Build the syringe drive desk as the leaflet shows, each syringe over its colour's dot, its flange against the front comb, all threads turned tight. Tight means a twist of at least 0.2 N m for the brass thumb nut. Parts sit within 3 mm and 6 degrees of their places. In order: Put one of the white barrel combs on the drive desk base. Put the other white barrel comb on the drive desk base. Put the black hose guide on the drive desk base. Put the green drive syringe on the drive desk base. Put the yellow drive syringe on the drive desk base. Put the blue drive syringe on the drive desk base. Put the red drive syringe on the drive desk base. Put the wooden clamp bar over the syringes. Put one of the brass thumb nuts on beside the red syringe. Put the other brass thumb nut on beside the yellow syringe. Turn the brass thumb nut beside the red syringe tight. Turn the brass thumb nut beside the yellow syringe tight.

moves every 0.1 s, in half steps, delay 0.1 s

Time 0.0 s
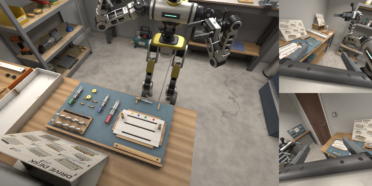C552 R485576448542519411409510459110e435630514 L572605436402518495495500600110e638665449

hold
B503500504
B513500513
B525501526
L500502494 B537501539
R502502494 B547502549
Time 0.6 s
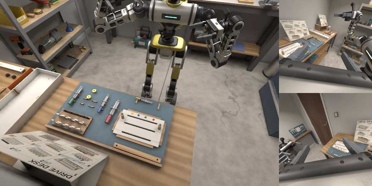C552 R488576433548519414412510453110e433630495 L575605428402518488488500599110e640665446

L502500498 B555503557
B561503563
B563504567
B563504567
B561504564
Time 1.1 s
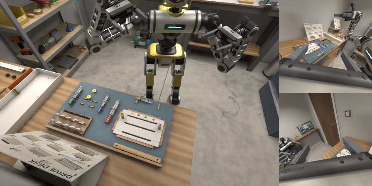C552 R504576385567519428426510434110e436630433 L590605401408518465465500594110e649665434

B556503559
B549503552
B539502542
B528501530
B516500517
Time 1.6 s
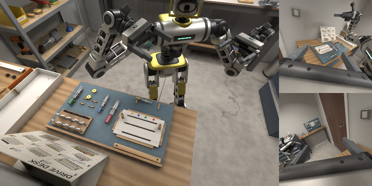C552 R524576353579519441439510421110e448630388 L606605384415518450449500586110e658665427

R496498504 L496500502
hold
hold
hold
hold
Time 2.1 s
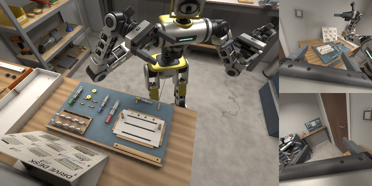C552 R525576352579519442440510421110e449630386 L607605383416518449448500585110e658666427

hold
hold
R500508500e500508500 L500508500e500508500
R500524500e500524500 L500524500e500524500
R500536500e500536500 L500536500e500536500
R500538500e500538500 L500538500e502538498
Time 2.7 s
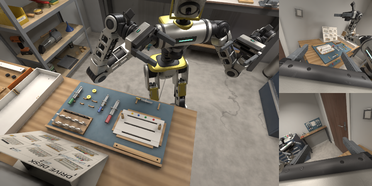C552 R525579352579519442440510421110e449635386 L607609383416518449448500585110e658670427

R500530500e500530500 L500530500e502530498
R500516500 L500516500e502516498
hold
L500500500
hold
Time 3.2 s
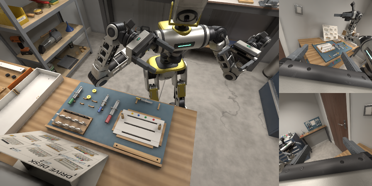C552 R525585352579519442440510421110e449639386 L607614383416518449448500585110e658674427

R500500500
R498502498
R479512491506510502500
R455524481512522503460
R424542469520538505460
R399558457529552508460
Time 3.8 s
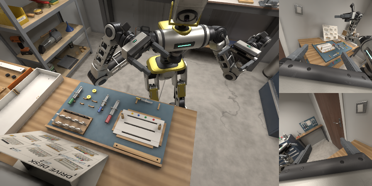C552 R515590348569526432428515432070e446641390 L607614383416517449448500585110e658674427

R383566454533558510460
R377568454533560510469
R375568457533562510500
R373570459535562508500e481492537
R373570463534564506500e479486540
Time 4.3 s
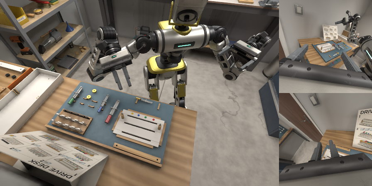C552 R483608336523553419403521486024e442642400 L607614383416517449448500585110e658674427

R374572469534566504500e477476542
R376572476534566500500e479476538
R378572482532566496500e487480521
R381574488531566490500e487474519
R385574496531568484500e487470517
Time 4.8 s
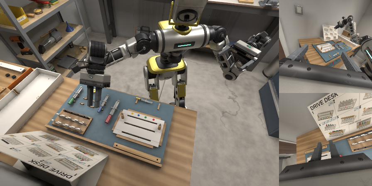C552 R450628330481577439415519549024e437637408 L607614383416517449448500585110e658674427

R394572503529568480500
R400572509526566476500
R407572514524566472500
R413570520520566471500
R417568522518564469500
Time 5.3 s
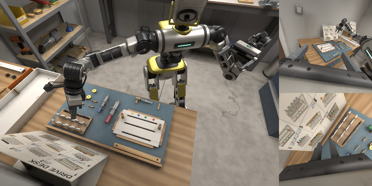C552 R424647332475593475465516592024e436632409 L607614383416518449448500585110e658674427

R423566519516562469500
R443550514512548477500
R464528508507530487500
R478518506503520492500e496468500
R477520510503518492500e495450508
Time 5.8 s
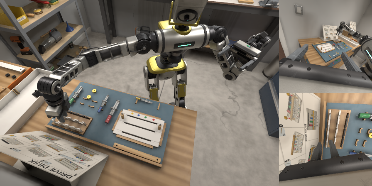C552 R410659336488599492505509599024e435624408 L607614383416517449448500585110e658674427

R475520510505518492500e498420504 Le500500500
R478516506505518492500e505416492
R482516501503518490500e510440477
R476518504503522488500e516454469
R468524508505526488500e521466454
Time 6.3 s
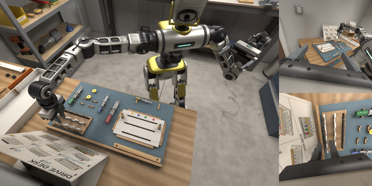C552 R404664338496600498524503597024e437606404 L607614383416518449448500585110e658674427

R476518504503518492500
hold
R500502500500502498500
hold
hold
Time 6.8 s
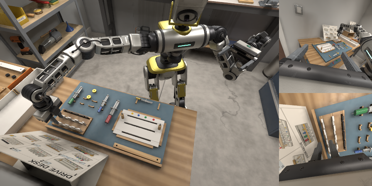C552 R401666338500600500532500595024e439604399 L607614383416518449448500585110e658674427

hold
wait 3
R500500502
hold
hold
R506516500
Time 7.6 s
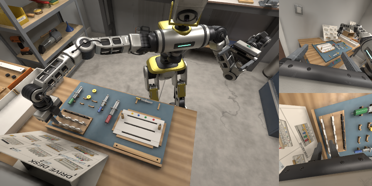C552 R401667339500600500532500595024e439604399 L607614383416518449448500585110e658674427

R516532497
R522546496
R522552496
R514550497
R506544498
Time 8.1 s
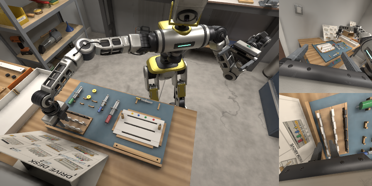C552 R405678338500600500532500595024e438607400 L607614383416518449448500585110e658674427

R502536500
R500528500
R500516500
hold
hold
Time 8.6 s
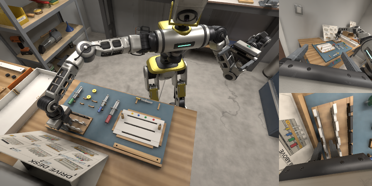C552 R406684338500600500532500595024e439608398 L607614383416518449448500585110e658674427

R500500500500500500476
hold
hold
hold
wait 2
R500476500
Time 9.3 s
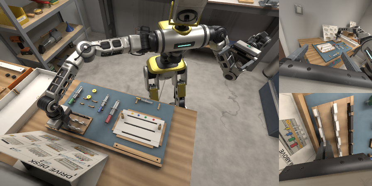C552 R406684338500600500532500595005e439608398 L607614383416518449448500585110e658674427

R502450500500498500500
R508428499500490500500
R518422497502480500500e497484520
R536438492502464500500e497490518
R551464488500446500500
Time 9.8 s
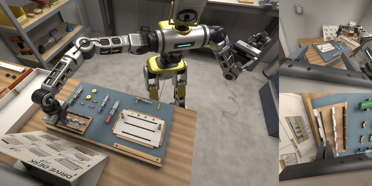C552 R408669337500600500521500598005e437605403 L607614383416518449448500585110e658674427

R563486488500432500500
R571496485500424500500
R575500485500420500500
R575500485500420500500
R577500487500420498500
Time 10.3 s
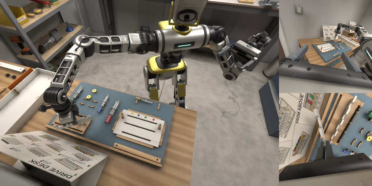C552 R427666333499600500455500589005e437604404 L607614383416518449448500585110e658674427

R579500488500420498500
R582500492500420498500
R582498496500420500500
R584498498500420500500e507490487
R586500500500420498500
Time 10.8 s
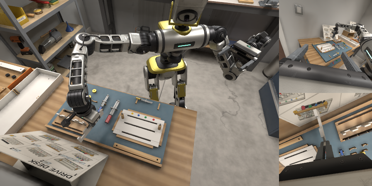C552 R449666331499600500406499534005e439600401 L607614383416518449448500585110e658674427

R586500504500420498500
R589500506500420498500
R591500510500418500500
R593500512500418500500
R593498514500420498500
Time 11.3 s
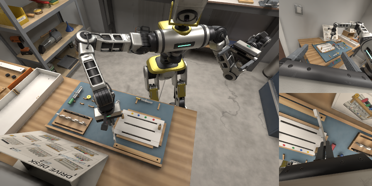C552 R473666333499600500409499459005e444594396 L607614383416518449448500585110e658674427

R593500516500422498500
R589502514500424498500
R581510512502430498500
R563532510500446500500e526498464
R541552507500464500500
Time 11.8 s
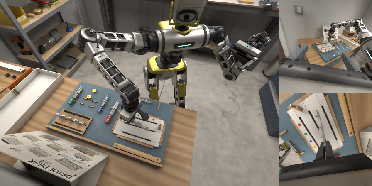C552 R497668337500600500457500410005e452589386 L607614383416518449448500585110e658674427

R520556503500482498500
R506546500
R500526500
R498508500
hold
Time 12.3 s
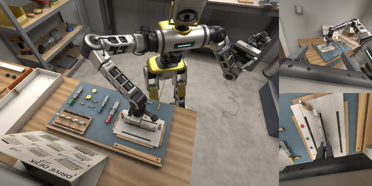C552 R500679337500600500468500405005e454591382 L607614383416518449448500585110e658674427

hold
R500500500
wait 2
R500508498
R498516498
R498518498
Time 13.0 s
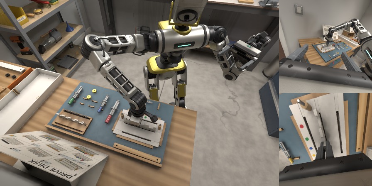C552 R500681337500600500468500405005e454592381 L607614383416518449448500585110e658674427

R500516500
R500516500
R500516500
hold
hold
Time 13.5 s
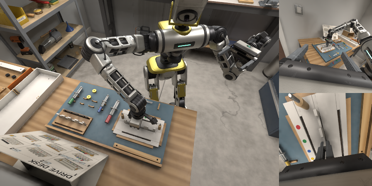C552 R500684337500600500468500405005e455593380 L607614383416518449448500585110e658674427

R500502500500500500500
hold
R500502500500500500515
hold
hold
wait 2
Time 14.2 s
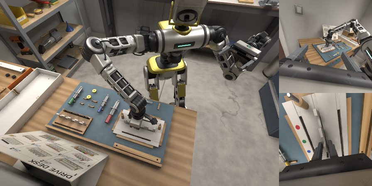C552 R500685337500600500468500405020e455593380 L607614383416518449448500585110e658674427

hold
R500482500
R500464500
R500442500
R500428500
R500420500
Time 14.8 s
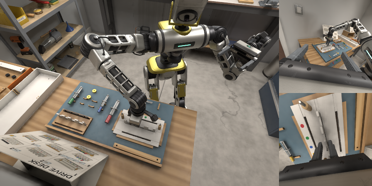C552 R500673337500600500468500405020e453589384 L607614383416518449448500585110e658674427

R500424500e491484521
R500442500e495490514
R500464500
R500482500
hold
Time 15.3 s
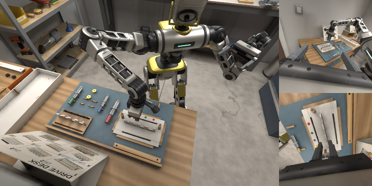C552 R500659337500600500468500405020e452586388 L607614383416517449448500585110e658674427

hold
hold
R498500498
R494498496
R488496495498502502500
R477492492496502502500
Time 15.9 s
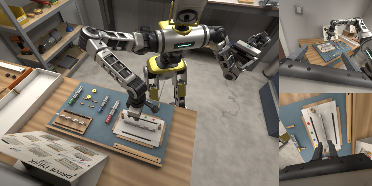C552 R499659337499600499467499405020e452586388 L607614383416518449448500585110e658674427

R467488488496504502500e491494517
R457484485494504504500e493490519
R451480483492504505500e490492523
R441480484492506505500e486496527
R431478485494508506500e484498529
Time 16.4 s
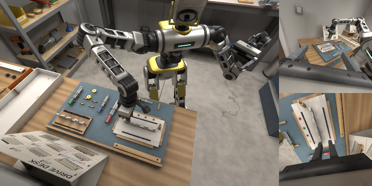C552 R487654333496600494464493407020e449585394 L607614383416517449448500585110e658674427

R425474487494508506500e484498533
R419474492492508507500e483500537
R414474496492508505500e481504539
R408478500494508504500e481506539
R406482504494508504500e481510539
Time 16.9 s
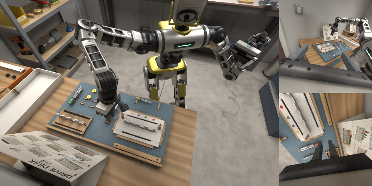C552 R464648331491599488457485411020e443586404 L607614383416517449448500585110e658674427

R406484508496508504500e481514537
R407490514498508502500e480518535
R409496520498506502500e480524535
R415502524500506500500e482528533
R420510526e484530529
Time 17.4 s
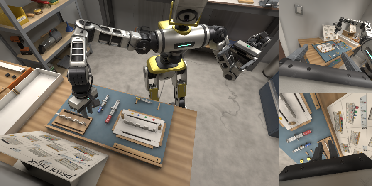C552 R439646335489598486452483414020e438592414 L607614383416517449448500585110e658674427

R426516527502502500500e486530523
R434522529504502498500e485536521
R442526526504500496500e487536515
R451530523506496496500e491534511
R457532521506496496500e492534507
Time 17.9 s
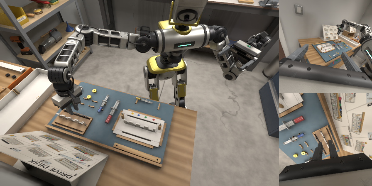C552 R422652342493599489451487414020e434601419 L607614383416517449448500585110e658674427

R465532518506494496500e492538503
R471530516506494498500e494534498
R477530512506492498500e496530494
R481530509506492496500e497524492
R484526505506492496500e499520492
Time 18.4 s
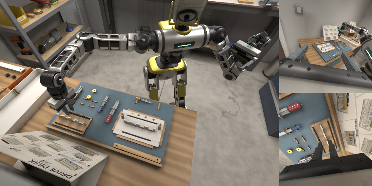C552 R414660346497600494457493410020e433609419 L607614383416518449448500585110e658674427

R488522503506490498500e499522490
R490518503504490500500e497522490
R492516501504492500500
R492514501504492498500
R494512500504494498500
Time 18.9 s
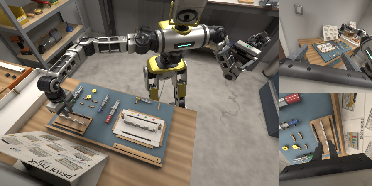C552 R412665346500600498464498407020e433614416 L607614383416518449448500585110e658674427

R496508500502494500500
R498504498502496500500
R498504498502496500500
Re498508496
hold
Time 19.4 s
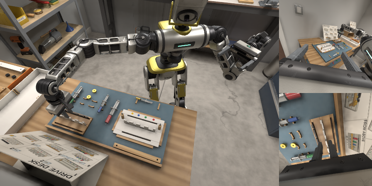C552 R411667346500600500468500405020e433615415 L607614383416518449448500585110e658674427

hold
hold
R500500500500500500504
hold
hold
hold
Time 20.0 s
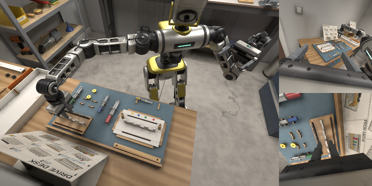C552 R411667346500600500468500405024e433615415 L607614383416518449448500585110e658674427

R492514505
R484530507
R479544509
R477552510
R482550507
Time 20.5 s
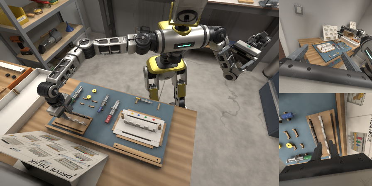C552 R407675348500600500468500405024e433615415 L607614383416518449448500585110e658674427

R494542502
R500534500
R500528500
R500516500
R500506500
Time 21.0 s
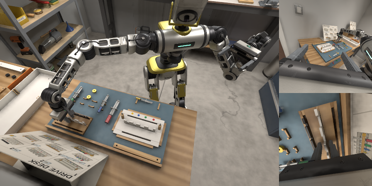C552 R406684348500600500468500405024e433616414 L607614383416518449448500585110e658674427

hold
R500500500500500500476
hold
hold
hold
hold
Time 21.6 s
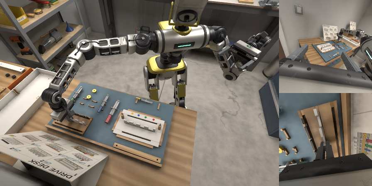C552 R406684348500600500468500405005e433616414 L607614383416518449448500585110e658674427

hold
R500478500
R500452500
R502424500
R508410499
R532418500
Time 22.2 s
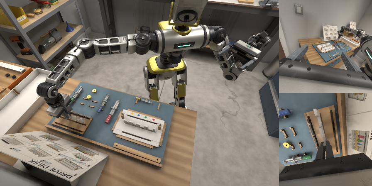C552 R407669348500600500468500405005e433615415 L607614383416518449448500585110e658674427

R560436502
R584464500e495500520
R598488499
R604500499
R606502501
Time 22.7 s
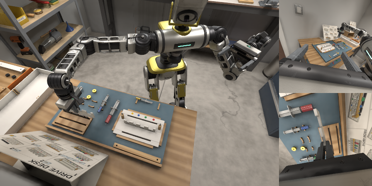C552 R429660348499600500468499405005e432614420 L607614383416518449448500585110e658674427

R606500501
R606502501
R606502499
R604500499
R604500501
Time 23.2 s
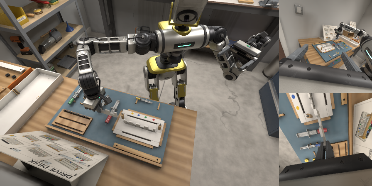C552 R457660348500600500468500405005e433615416 L607614383416518449448500585110e658674427

R604500501
R604502501
R604502499e518514437
R604500499e523512430
R602502501e529512428
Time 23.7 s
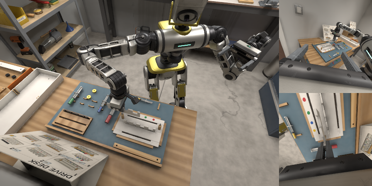C552 R486661348500600500468500405005e437619400 L607614383416517449448500585110e658674427

R596514501e531512432
R584530500e534516440
R552554498
R522574500
R506568502
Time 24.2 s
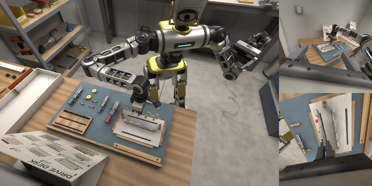C552 R504672349500600500468500405005e444623388 L607614383416518449448500585110e658674427

R502548500
R500526500
hold
hold
hold
hold
